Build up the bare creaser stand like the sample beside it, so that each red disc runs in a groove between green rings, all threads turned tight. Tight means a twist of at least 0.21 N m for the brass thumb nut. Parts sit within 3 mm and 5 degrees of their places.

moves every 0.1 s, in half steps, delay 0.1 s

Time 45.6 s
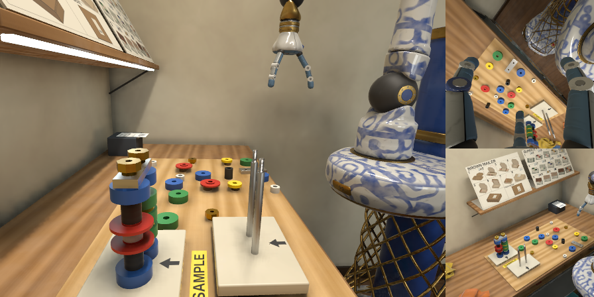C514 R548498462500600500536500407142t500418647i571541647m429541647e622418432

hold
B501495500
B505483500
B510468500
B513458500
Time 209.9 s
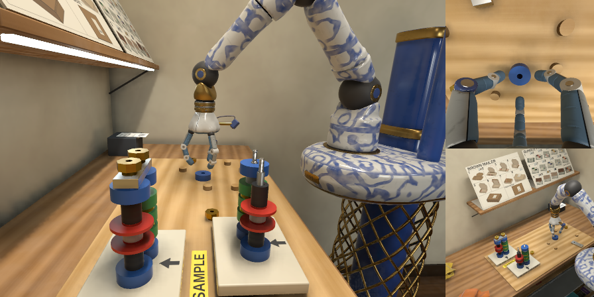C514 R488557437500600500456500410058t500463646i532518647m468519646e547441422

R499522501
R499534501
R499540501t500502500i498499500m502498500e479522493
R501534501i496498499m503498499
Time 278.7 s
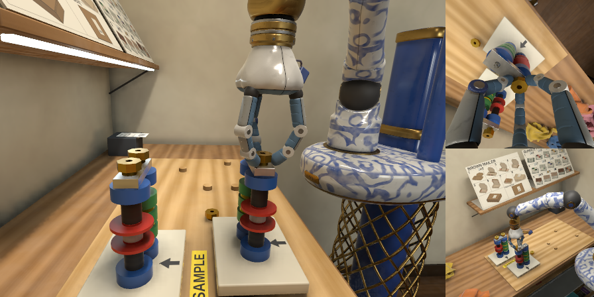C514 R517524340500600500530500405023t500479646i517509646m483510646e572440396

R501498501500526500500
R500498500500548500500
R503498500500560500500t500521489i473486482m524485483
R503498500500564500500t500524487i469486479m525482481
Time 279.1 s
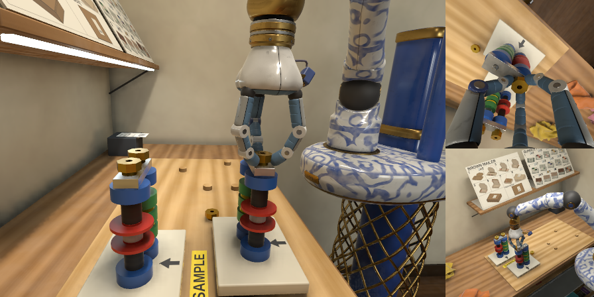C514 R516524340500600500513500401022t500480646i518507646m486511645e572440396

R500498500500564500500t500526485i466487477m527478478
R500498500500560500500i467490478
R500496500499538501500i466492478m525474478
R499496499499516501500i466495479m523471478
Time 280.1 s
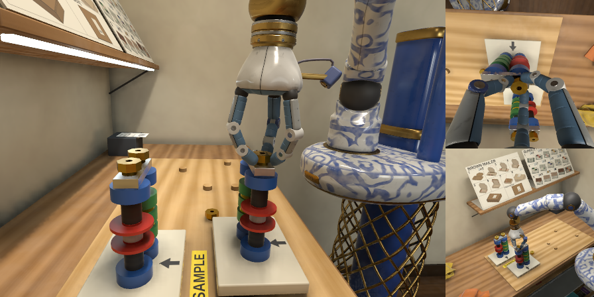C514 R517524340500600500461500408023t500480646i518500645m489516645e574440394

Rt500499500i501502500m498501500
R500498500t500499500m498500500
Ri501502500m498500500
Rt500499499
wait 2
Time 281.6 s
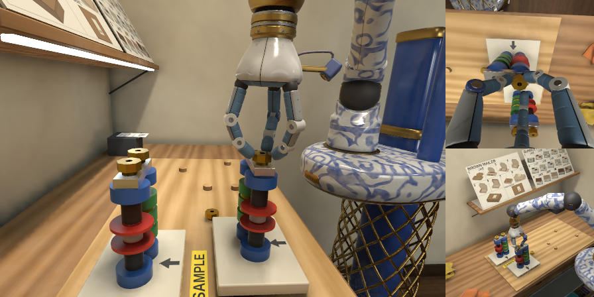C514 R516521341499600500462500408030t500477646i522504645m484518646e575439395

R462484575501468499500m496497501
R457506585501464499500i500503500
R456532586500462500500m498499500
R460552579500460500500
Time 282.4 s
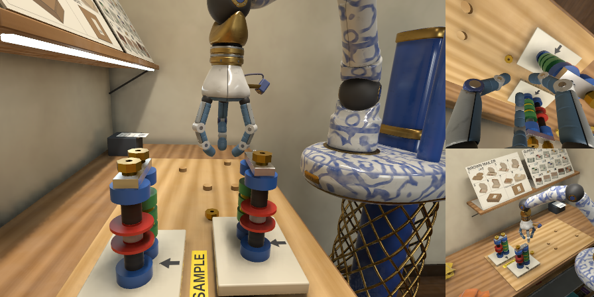C514 R501531369500600499511499401037t500473646i523513646m477513647e566436406

R486590528500464500500e465528487
R489586520500468500500e466530486
R493566510501478501500
R497546506501488501500
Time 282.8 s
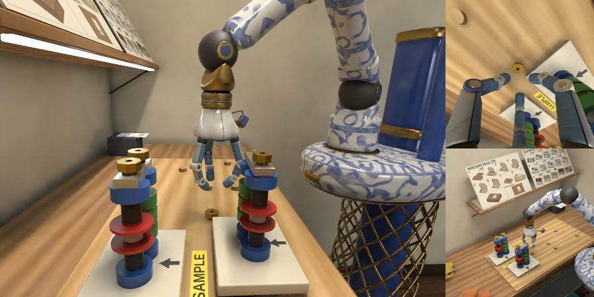C514 R498551376500600500536500407037t500473646i523513646m477513647e558441404

R500526503
R501512501
hold
hold
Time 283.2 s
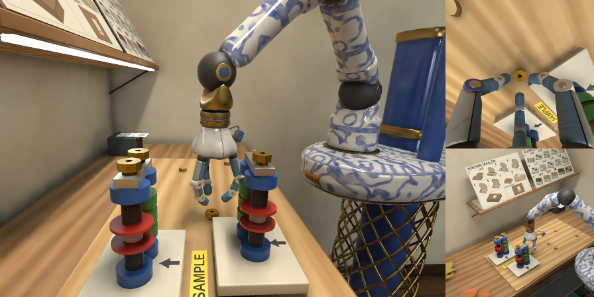C514 R497558377500600501541501409037t500473646i523513646m477513647e555444403

hold
hold
R497510500
R497522500
R499534501
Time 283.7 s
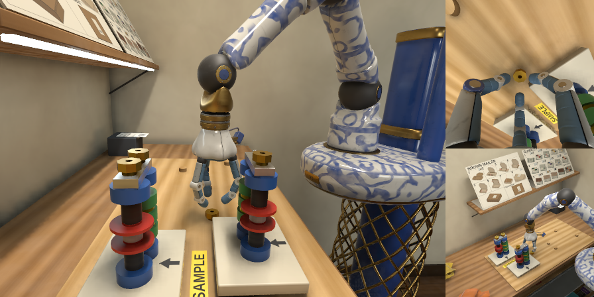C514 R497559377500600501541501409037t500473646i523513646m477513647e555445403

R500540500t500502500i498499500m502499500
R500534500t500503499i497498499m504498499
R500522500t500502500i499499500m502499500
Rt500503499i497498499m504498499
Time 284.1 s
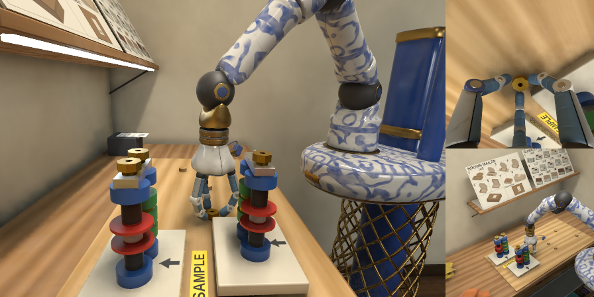C514 R497566377500600501541501409033t500475646i521512646m479512646e552448401

R500502500t500506498i492496497m508495497
Rt500501500i499499500m502499500
Rt500503500i496498499m504498499
Rt500506498i492495497m508495496
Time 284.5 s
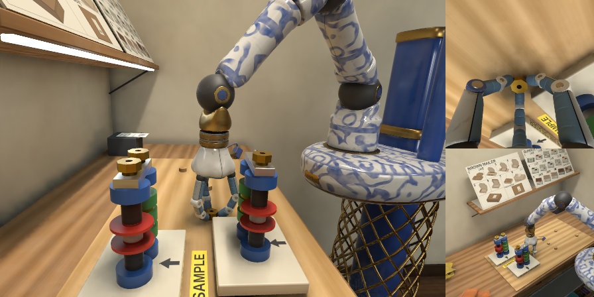C514 R497567377500600501541501409027t500478646i519511645m482510646e551449401

Rt500509496i489494494m511494494
Ri490494495
Rt500509497i489494495m511493495
hold
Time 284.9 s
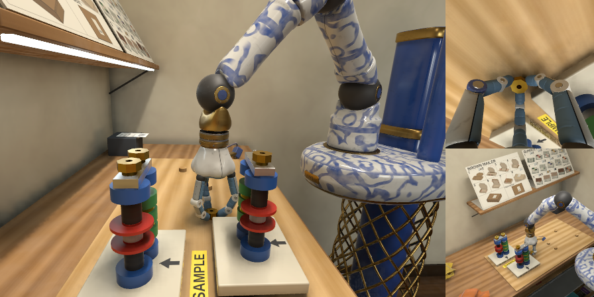C514 R497567377500600501541501409023t500479645i517510645m484510645e551449401

hold
Rt500509496
R500496500
R500482500
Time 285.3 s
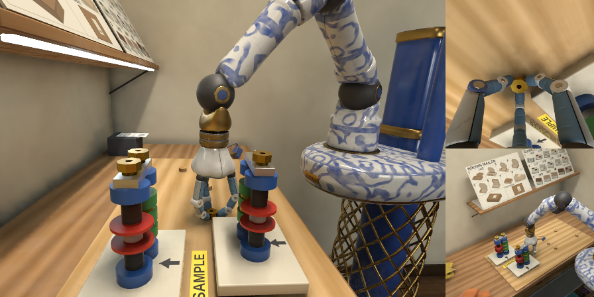C514 R497567377500600501541501409023t500479646i517510645m484510645e551449401

R500464500500496500500
R504440496499480499500
R509420489499462499500
R514410483500444500500
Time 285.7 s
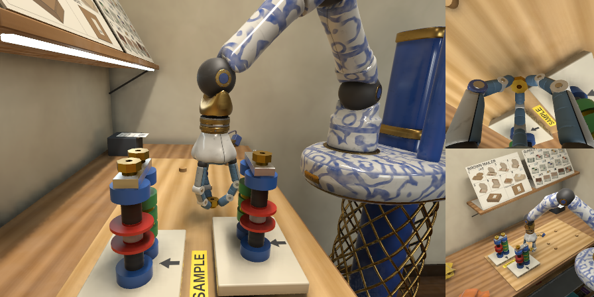C514 R497558376500600500550500413023t500480646i517510645m484510645e554445404

R517408480500430500500e534462526
R520408477500426500500
R521408476501424499500
R523410472501422499500
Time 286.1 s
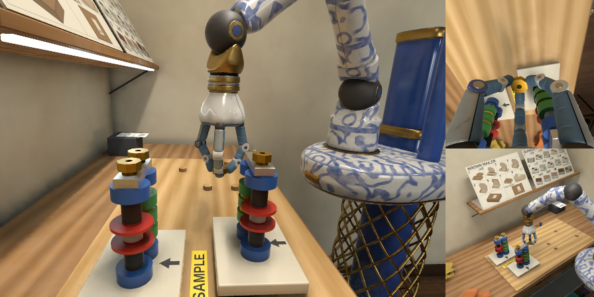C514 R501538371500600500586500449023t500480646i517510645m484510645e561437410

R526416469501424499500
R531418461500424500500
R538426453500424500500
R541446448500428500500
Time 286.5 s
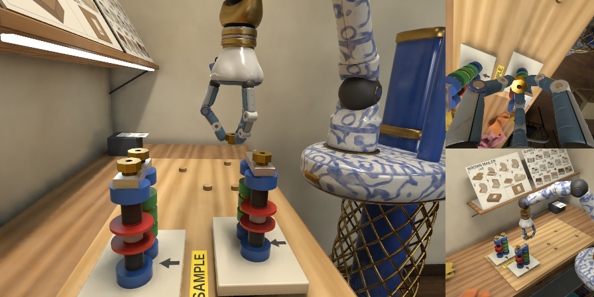C514 R507520364499600500600501503023t500480646i517510645m484510645e565432414

R544466445501436499500
R534492458500456497500
R521510473499474499500
R509514489
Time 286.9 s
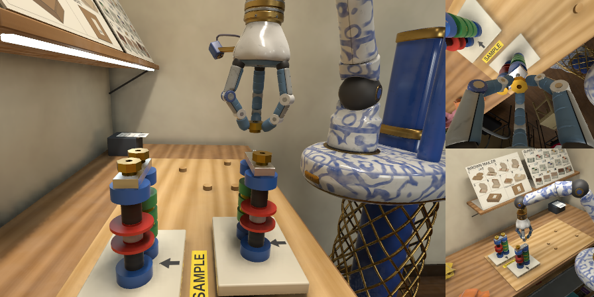C514 R516515354500600500591500542023t500480646i517510645m484510645e567431413

R504510496500498500500
hold
hold
hold
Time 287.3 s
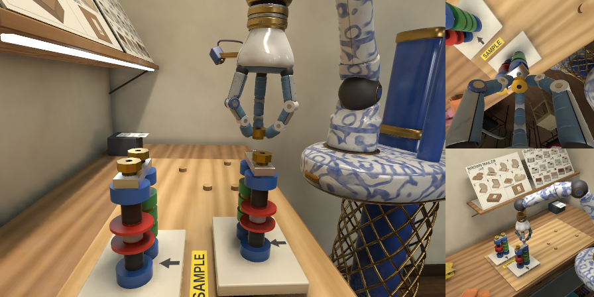C514 R516517353500600500590500544023t500480646i517510645m484510645e567432413

hold
Rt500509496i490493495m510492495
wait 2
R497506500
R496514499
R497518500
R499518501
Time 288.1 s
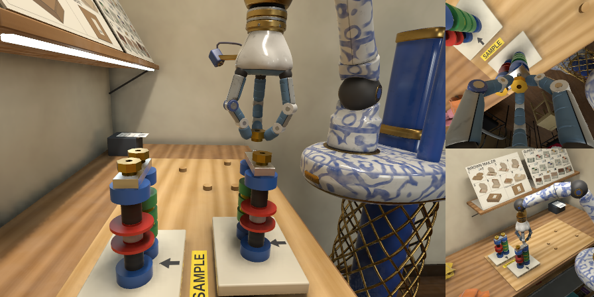C514 R516518353500600500590500544023t500480646i517510645m484509645e567432412

R500520500
R500520500
R500514500
hold
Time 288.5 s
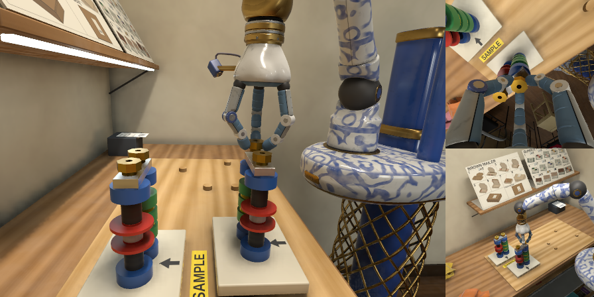C514 R516523353500600500590500544023t500480646i517510645m484510645e566433411

hold
R500502500500544500500e511500489
R501502499500590500500
R501502499500612500500
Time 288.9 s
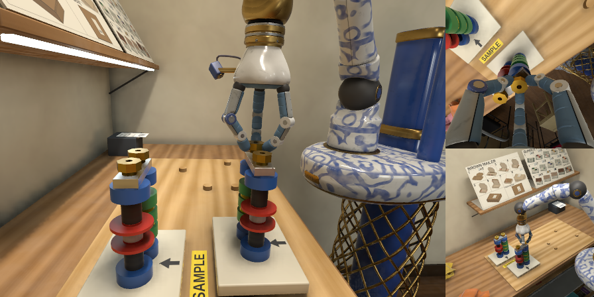C514 R516523353500600500594500534023t500480645i517510645m484510645e566433411

R500502497500612500500
R500502497500612500500
R500502497500614500500
R500502497500614500500
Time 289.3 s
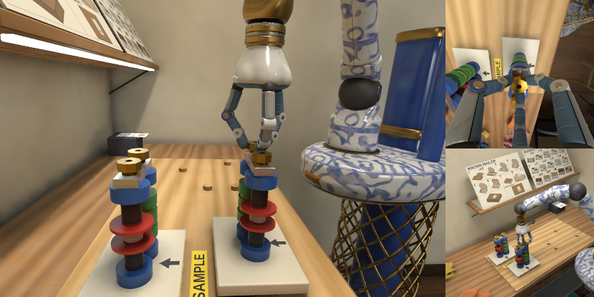C514 R516523353500600500589500455023t500479645i518509645m484510645e569433408

R500502497500614500500t500510496i489495496m508492496e517504480
R500502497500612500500
R500502497500614500500
R497502497499614499500
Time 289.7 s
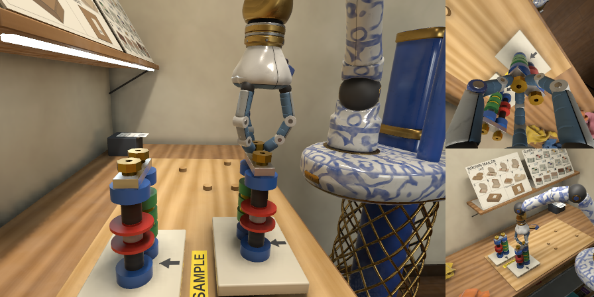C514 R515523352500600500528500404023t500479646i517509645m484509645e572434404

R497502497497612500500
R497502497499612501500e518506479
R499502499500614500500
R497504497500614500500
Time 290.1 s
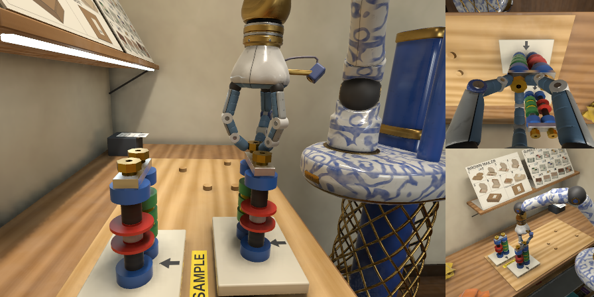C514 R515523352500600500448500414023t500479646i517509645m484509646e575435401

R499504499500612500500
R499502499499612501500
R499502499499612501500
R499502499499614501500e520512475
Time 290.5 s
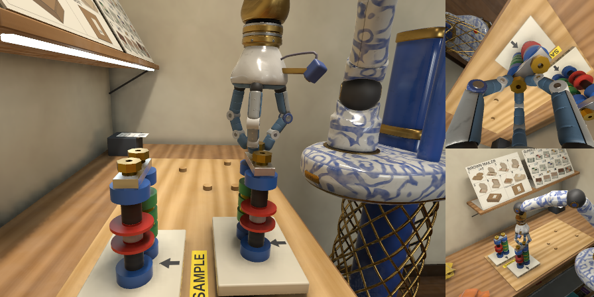C514 R515523353500600500402500479023t500479646i516509645m483508646e578436397

R497502500500614500500i492494496m510493494
R500502500500612500500
R500502500499612501500
R500502500499612501500
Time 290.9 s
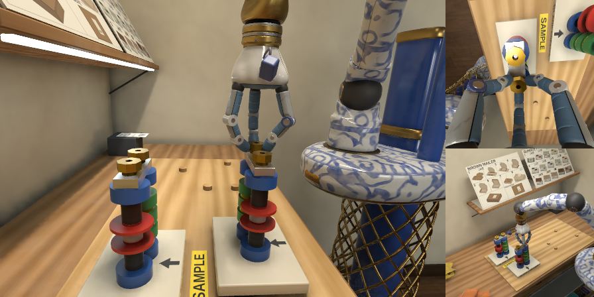C514 R515523353500600500418500558023t500479646i516509645m483508646e582438393

R500502500500614500500e520520472
R500502500500614500500
R501502499501614501500
R501502499500614500500
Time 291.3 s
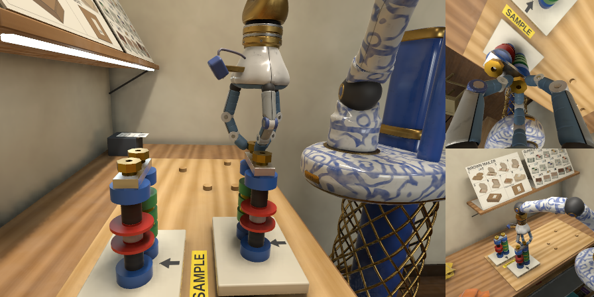C514 R515523353500600500486500599023t500479646i516509645m483509645e586442388

R501502499500612500500
R501502499500614500500
R501502499500606500500e518528473
R501502499500568500500
